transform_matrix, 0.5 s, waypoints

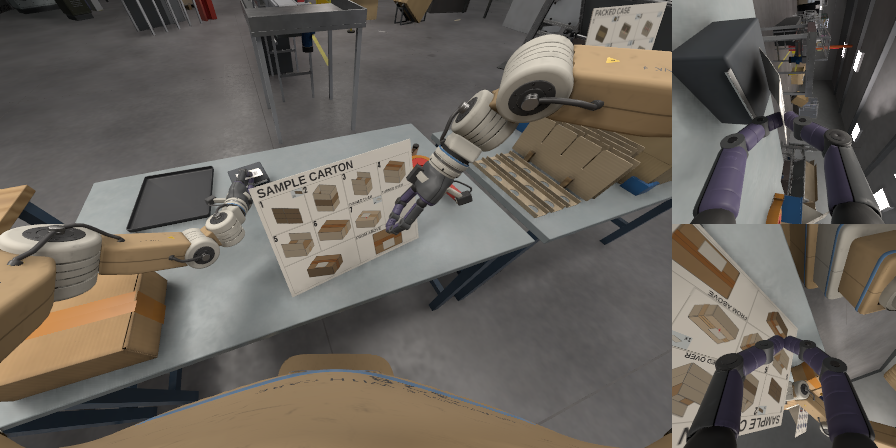R 387 -118 210, -18 45 -87, -96 13 26, 0, tips 0 -7 145, 0 6 146. L 645 269 124, 98 4 -17, 17 1 98, 0, tips 0 6 145, 0 -6 145. Base. Head 0 52. Camera 98 0 590, 61 0 -79, 0 -100 0
right matrix: -0.236 -0.956 -0.176 0.387 -0.881 0.135 0.453 -0.118 -0.409 0.262 -0.874 0.210; gripper: 0.000; thumb: 0.000 -0.007 0.145; index: 0.000 0.006 0.146
left matrix: -0.045 0.175 0.984 0.645 0.999 0.008 0.044 0.269 -0.001 0.985 -0.175 0.124; gripper: 0.000; thumb: 0.000 0.006 0.145; index: 0.000 -0.006 0.145
base: 0.000 0.000 0.000
head: -0.001 0.908

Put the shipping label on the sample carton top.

right matrix: -0.240 -0.955 -0.175 0.386 -0.881 0.139 0.453 -0.116 -0.408 0.263 -0.874 0.220; thumb: 0.000 -0.004 0.144; index: 0.000 0.003 0.145
left matrix: 0.436 0.045 0.899 0.648 0.894 -0.141 -0.426 0.203 0.107 0.989 -0.102 0.244; thumb: 0.000 -0.003 0.141; index: 0.000 0.007 0.139
head: -0.004 0.909
